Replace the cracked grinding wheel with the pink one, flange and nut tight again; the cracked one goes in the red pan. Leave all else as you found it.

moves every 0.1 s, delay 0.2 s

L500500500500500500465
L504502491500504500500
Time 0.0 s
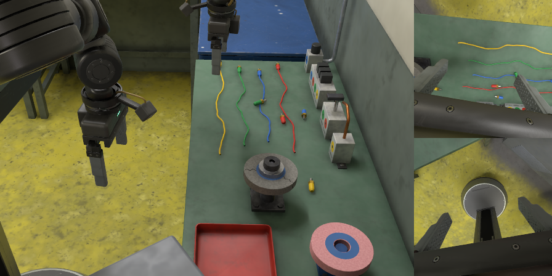C538 R461650419500600500484500401110e457553364 L515650518500600500516500599110e473564560

L510506478500509500500
L516511464500514500500
L521513455500518500500
L523514451500520500500
L523514450500520500500e519506447
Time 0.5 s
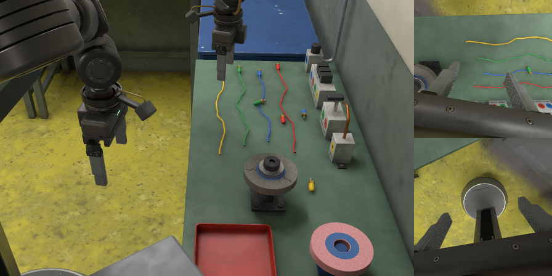C538 R461650419500600500484500401110e458553364 L519653508500600500530500595075e478565552

L522514451500520499500e516507445
L522514451500520499500e513509444
L522514451500520499500e511515443
L523514451500520500500e508521443
L522514452500520500500e504523441
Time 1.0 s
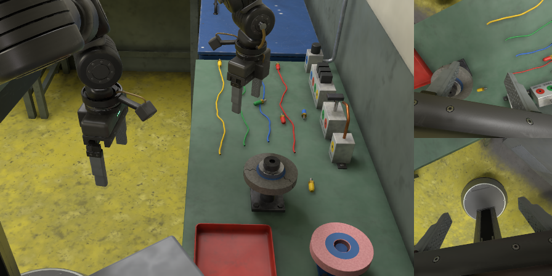C538 R461650419500600500484500401110e458553364 L531661483500600500562500579075e487569525

L522514452500520500500e500528436
L520512458500517499500e496530439
L516511465500514499500e492528445
L510506478500509499500
L505502490
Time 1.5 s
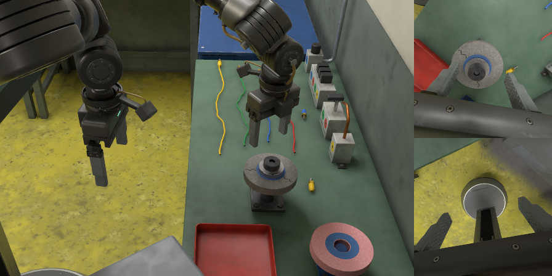C538 R462650419500600500484500401110e458553364 L542668459499600500584500554075e489582493

hold
hold
hold
L500508499500505500479
L499516498500510500500
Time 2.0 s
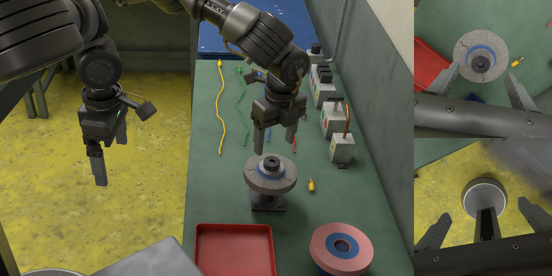C538 R461650419500600500484500401110e457553364 L544669456500600500587500549075e487587483

L499523497500514500500
L500524497499516500500
L499522497500515500500
L499516498500514500500e500514496
L500508499500527500500e500508497
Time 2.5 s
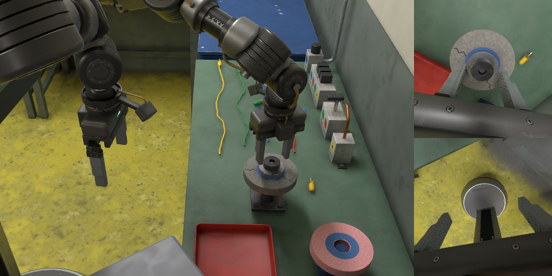C538 R462650419500600500484500401110e457553364 L544678454500600500595500530054e487591482

L500503500500542500500e500503499
L500499500500551500500e500499500
L500500500500553500500e500500500
L500500500500554500500e500500500
L500499500499554500500e501500501
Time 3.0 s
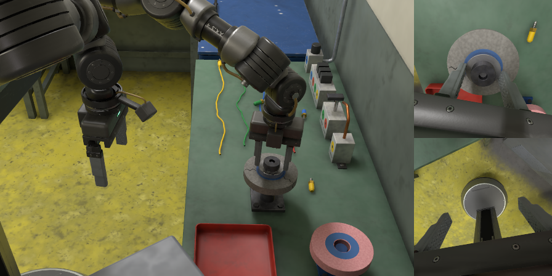C538 R461650419500600500484500401110e457553364 L544681454500600500594500467054e487595481

L500499500499554500500e501501501
L500500501500554500500e500499500
L500501500500554500500e500500499
L500499500500554499500e500501501
L500499500500554499500
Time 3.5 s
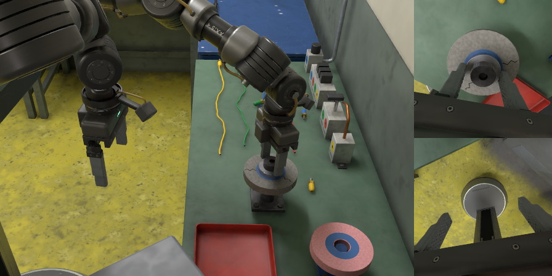C538 R462650419500600500484500401110e458553364 L544681454500600500528500404054e487595481

L500500500500554500500e501499500
L499500500500555500500e500501500
L500500500500554500500e499502499
L500499501500554500500e500501500
L499500500500554500500e500502500
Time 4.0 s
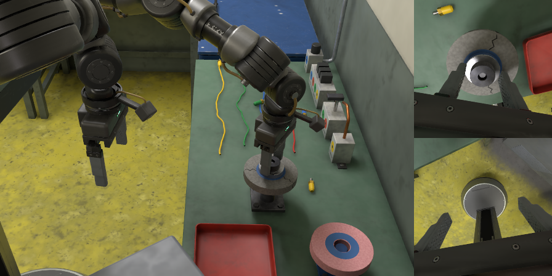C538 R462650419500600500484500401110e458553364 L544681454500600500437500422054e487595482

L500500500500554500500
L500500500500554500500e501499500
L500500500500554500500e499501499
L500500500500554500500
L500500500500554500500
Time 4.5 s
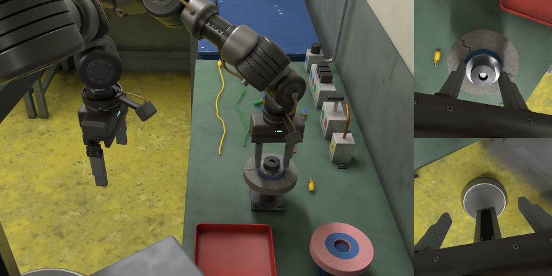C538 R461650419500600500484500401110e458553364 L544681454500600500400500506054e487594482

L500499500500551500500
L499500500500532500500
L499499500500513500500
hold
hold
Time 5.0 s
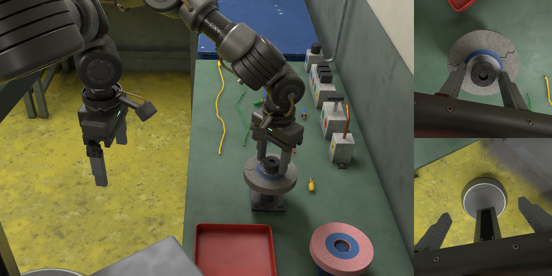C538 R461650419500600500484500401110e458553364 L544681454500600500433500574054e487590483

hold
L500500500500499500460
L500500500500500500460
L500500500500500500460
L500500500500500500460
L500500500
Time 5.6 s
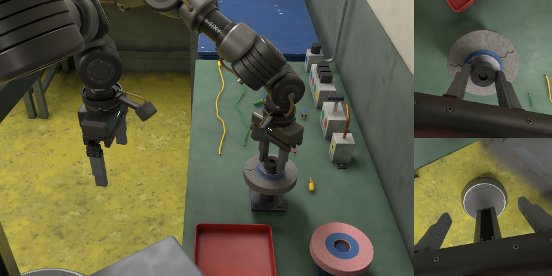C538 R461650419500600500484500401110e458553364 L544681454500600500433500574037e487590483

hold
L500500500500487500500
L500500500500465500500
L500500500500448500500
L500500500500442500500e500519493
L500500500500441500500
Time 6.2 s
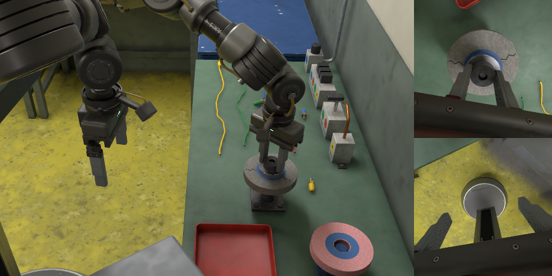C538 R461650419500600500484500401110e458553364 L544681454500600500419500558036e488591482

L500500500500442500500
L500500500500441500506e496514489
L500500500500441500500e498508493
L500500500500441500500e498502499
L500500500500442500500e500500500
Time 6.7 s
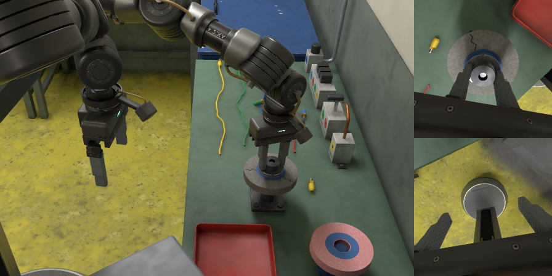C538 R461650419500600500484500401110e458553364 L544681454500600500408500460036e486600478

L500500500500442500500e500499501
L500500500500441500500e500499501
L500500500500441500500e500500500
L500500500500441500500e500501499
L500500500500441500500e500500500
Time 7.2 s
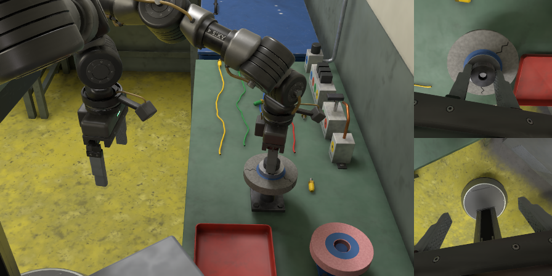C538 R461650419500600500484500401110e458553364 L544681454500600500488500401036e486600478

L500500500500441500500e500500500
L500500500500441500500e500500500
L500500500500441500500e500500500
L500500500500442500500e500500500
L500500500500441500500e500501499
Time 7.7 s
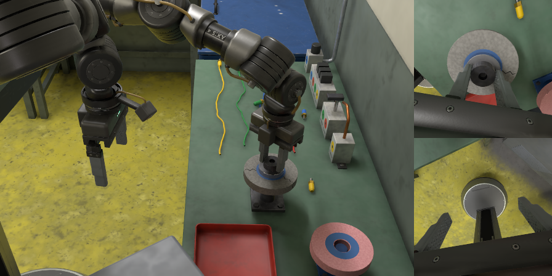C538 R461650419500600500484500401110e458553364 L544681454500600500580500440036e486600478

L500500500500441500500e500500500
L500500500500440500500e500500500
L500500500500441500500e500499501
L500500500500442500500e500500500
L500500500500441500500e500500500
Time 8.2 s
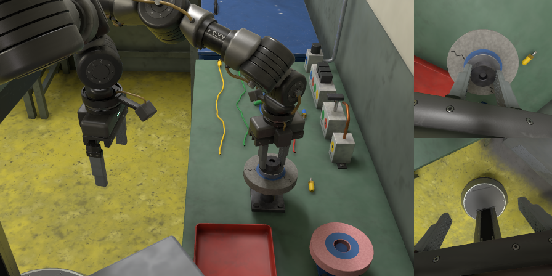C538 R461650419500600500484500401110e457553364 L544681454500600500592500539036e486600478

L500500500500441500500e499501499
L500500500500441500500e499502498
L500500500500441500500e497506494
L500500500500454500500e498505495
L500500500500476500500
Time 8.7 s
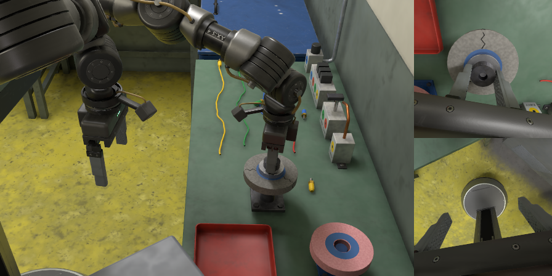C538 R461650419500600500484500401110e457553364 L544681454500600500514500599036e486600477

hold
L500500500500499500500
hold
L500500500500504500510
L500500500500523500500
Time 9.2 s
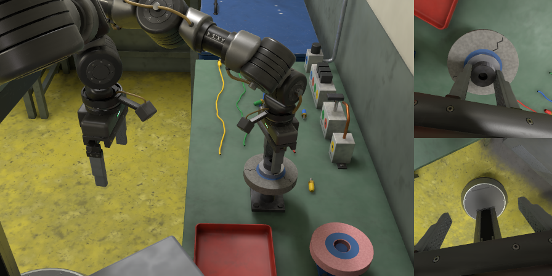C538 R461650419500600500484500401110e458553364 L544681454500600500472500596036e485602476

L500500500500543500500
L500500500500555500500
L500500501500557500500
L499500500500557500500
L500499500499557500500e501494505
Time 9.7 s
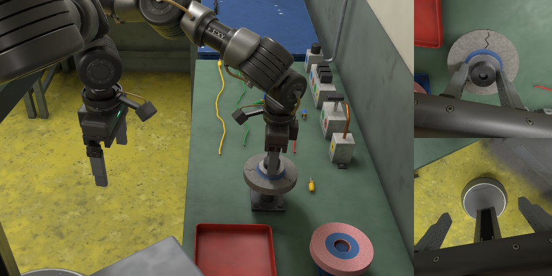C538 R462650419500600500484500401110e458553364 L544681454500600500522500597046e487597479

L500499500499557500500e500502501
L500500500500556500500
L500500500500558500500e500501499
L500500500500557500500e500502499
L500500500500558500500e499501499
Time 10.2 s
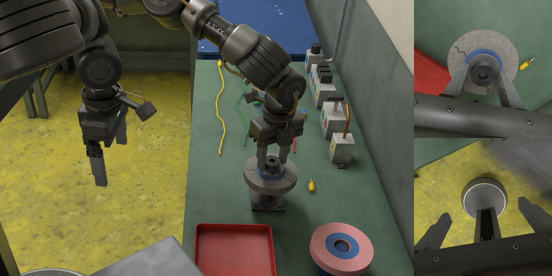C538 R462650419500600500484500401110e458553364 L544681454500600500594500533046e487594482

L500499500500558500500e501499499
L499500500500558500500e500500500
L500500500500557500500e501501499
L500500500500557500500e499500499
L500500500500557500500e500498500
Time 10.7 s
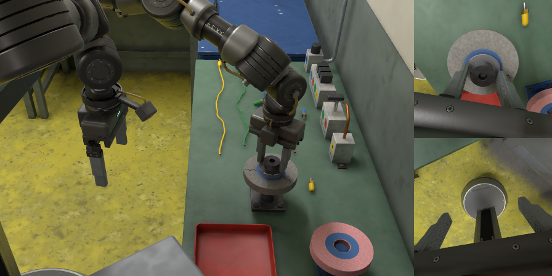C538 R461650419500600500484500401110e457553364 L544681454500600500577500436046e487594481

L500500500500557500500e501499501
L500499500499558500500e501499502
L500499500499558500500e501501501
L500499500500557500500e500499499
L499502500500558500500e501500500
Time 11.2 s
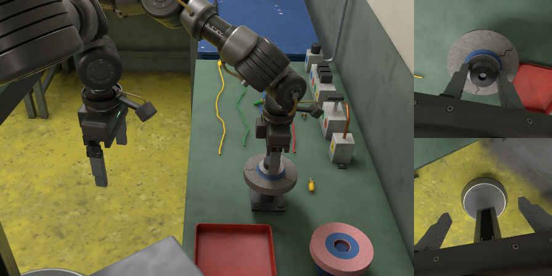C538 R461650419500600500484500401110e457553364 L544681454500600500487500401046e487594481

L500500500500558500500e501501499
L500499500499558500500e500501501
L500500500500557500500e500499500
L500500501500557500500e501500500
L500500500500558500500e499500499
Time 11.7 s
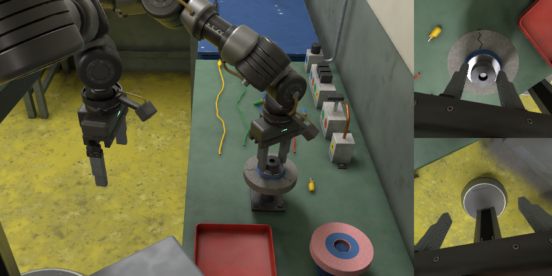C538 R461650419500600500484500401110e458553364 L544681454500600500409500459046e487594481

L500500500499558500500
L500499500500551500487
L500499501500512500500e501498501
L499500499500470500500
L500500500500447500500
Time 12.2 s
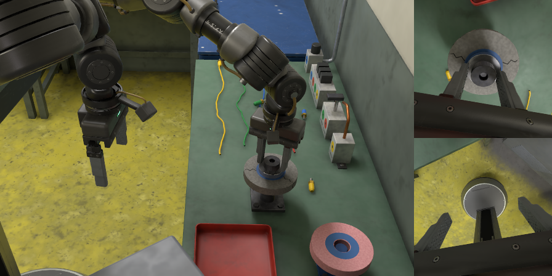C538 R462650419500600500484500401110e458553364 L544681454500600500416500554046e487591482

L500500499500443500500
L500500499500442500500e496519487
L500500500500441500495e495515490
L500500500500441500500e498508494
L500500500500441500500e499503498
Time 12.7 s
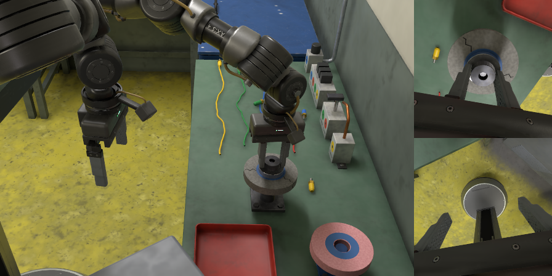C538 R461650419500600500484500401110e458553364 L544681454500600500402500481037e487598479

L500500500500442500500e500500500
L500500500500443500500e501500500
L500500500500442500500e501501499
L500500500500442500500e500501500
L500500500500442500500e501500500
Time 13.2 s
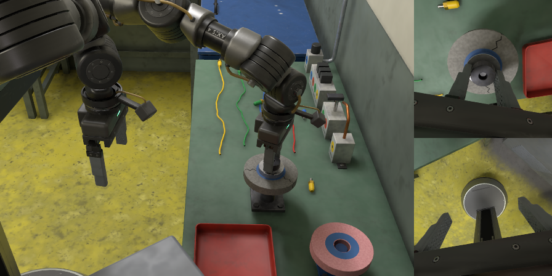C538 R461650419500600500484500401110e458553364 L544680454500600500465500406037e486600478

L500500500500442500500e501499501
L500500500500442500500e500501499
L500500500500443500500e500500500
L500500500500443500500e500499501
L500500500500442501500e500499499
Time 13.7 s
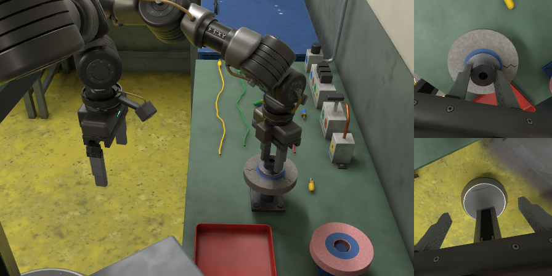C538 R461650419500600500484500401110e458553364 L544680454500600500562500422037e486600478

L500500500500442501500e500500498
L500500500500443500500e501499501
L500500501500443500500e499501501
L500500501500442500500e500501500
L500500501500442500500e500500501
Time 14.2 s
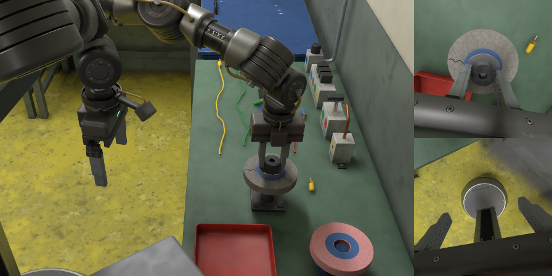C538 R461650419500600500484500401110e458553364 L544680454500600500599500511037e486600478

L500500500500442500500e500499500
L500500500500442501500e500499499
L500500500500442500500e500500499
L499500500500442500500e498505496
L499500500500446500500e497507494
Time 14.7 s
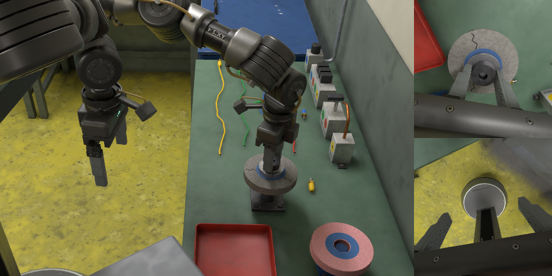C538 R461650419500600500484500401110e458553364 L544680454500600500542500591037e486600478

L499500500500466500500
L499500500500486500500
hold
hold
L500501500500523500510
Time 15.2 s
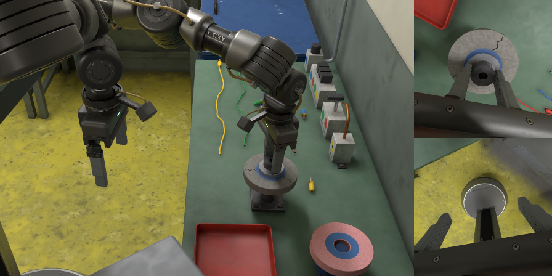C538 R462650419500600500484500401110e457553364 L544680454500600500472500596037e485602476

L500500500500545500509
L500500500500557500500
L500500501500557500500
L500500500500557500500
L500499500500557500500e501493503
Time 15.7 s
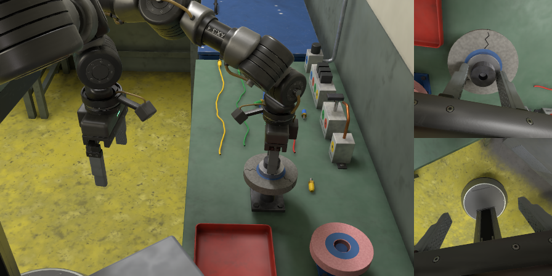C538 R461650419500600500484500401110e457553364 L544680454500600500522500598046e487598479

L499499500500557500500e500500500
L500500499500557500500e501500499
L500500500500557500500e500500500
L500500500500558500500e500500500
L500500500500557500500e500499500
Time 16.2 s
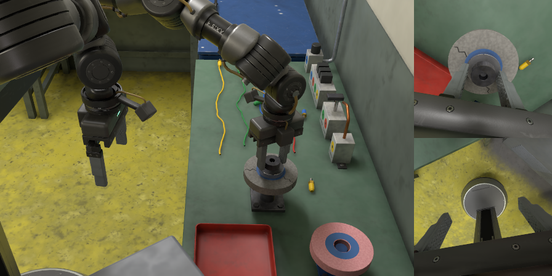C538 R461650419500600500484500401110e458553364 L544680454500600500594500533046e487594482

L500500500500557500500e500500499
L500499500500557500500e499500499
L500500500500557500500e500499500
L500500500500557500500e500499500
L500500500500557500500e500500500
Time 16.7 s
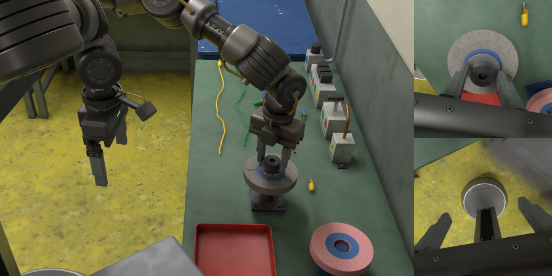C538 R461650419500600500484500401110e458553364 L544680454500600500577500437046e487594481

L500500500500558500500e500500500
L500499500500558500500e500500500
L500499500499558500500e501499502
L500500500499557500500e501500502
L500500501500557500500e500500500
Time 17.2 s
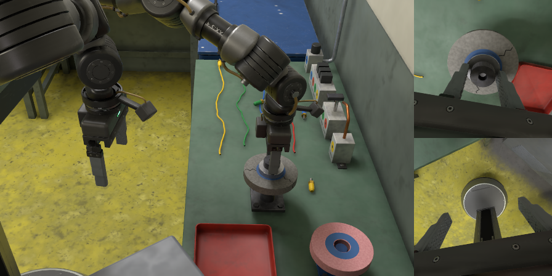C538 R462650419500600500484500401110e457553364 L544680454500600500487500401046e487594481

L499501500500557500500e500500500
L500500500500557500500e499501499
L500499500500558500500e501501499
L500500500500558500500e501499500
L500500500500558500500e500499500
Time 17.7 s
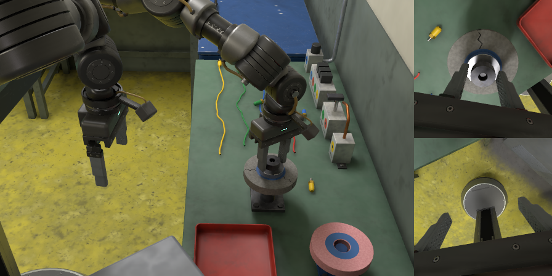C538 R462650419500600500484500401110e458553364 L544680454500600500409500459046e487594482

L500500500500558500500
L499499500500550500487e501493503
L499499501500513500500
L500500500500471500500
L500500500500447500500
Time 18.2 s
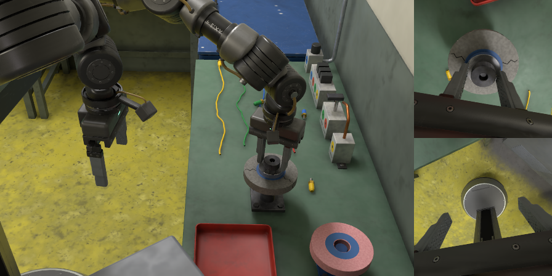C538 R462650419500600500484500401110e457553364 L544680454500600500415500553046e487592482

L500500500500442500500
L500500500500442500495
L500500500500442500500e498511491
L500500500500442500500e498506495
L500500500500442500500e500501499
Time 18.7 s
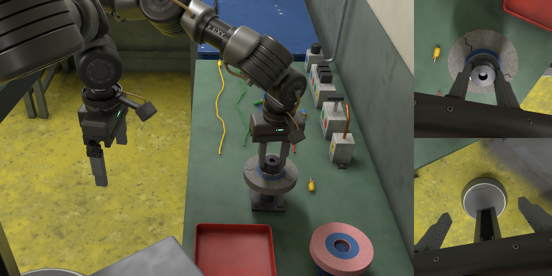C538 R462650419500600500484500401110e458553364 L544680454500600500402500480037e487598479

L500501500500443500500e500501500
L500501500500442500500e500500501
L500501500500442500500e500501500
L500501500500442500500e500500501
L500500500500443500500e501501499
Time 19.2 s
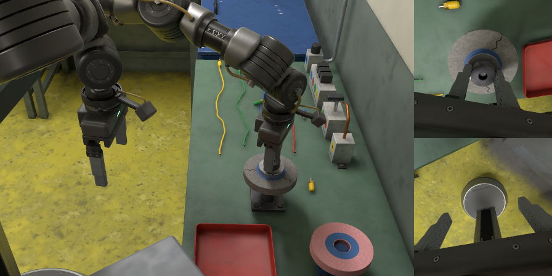C538 R461650419500600500484500401110e457553364 L544680454500600500466500406037e486599478

L500500500500442500500e500501499
L500500500500442500500e499500501
L500500500500442500500e500500501
L500500500500442500500e499501500
L500500500500443500500e500501499
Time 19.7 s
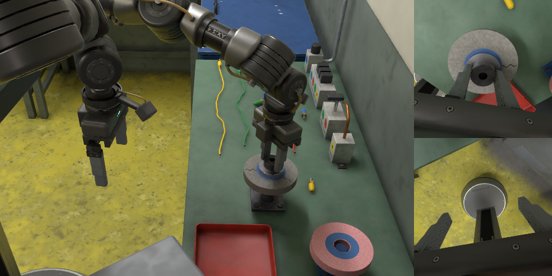C538 R461650419500600500484500401110e458553364 L544680454500600500562500422037e486599478

L500500500500442500500e500500500
L500500500500443500500e500500500
L500500500500442500500e500501499
L500500500500443500500e500500500
L500500500500442500500e500499501
